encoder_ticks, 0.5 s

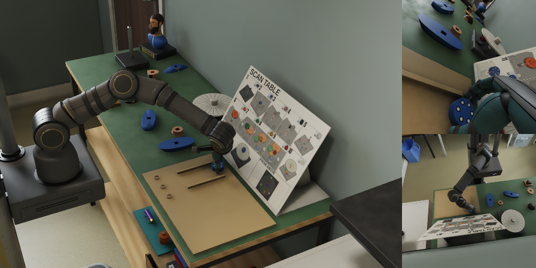R joints 8 57 -42 70 72 84 -121, 528 -178 21, 0 0 -100, 49 87 0, 48, tips 13 9 104, 20 69 105, 5 70 105. Torso joints 516. Base. Camera -102 -1350 1037, 36 75 -56, 90 -44 0
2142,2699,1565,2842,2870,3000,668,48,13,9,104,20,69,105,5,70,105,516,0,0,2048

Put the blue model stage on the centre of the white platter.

2141,2699,1565,2842,2870,3000,668,23,13,14,104,19,64,105,6,64,105,516,0,0,2048
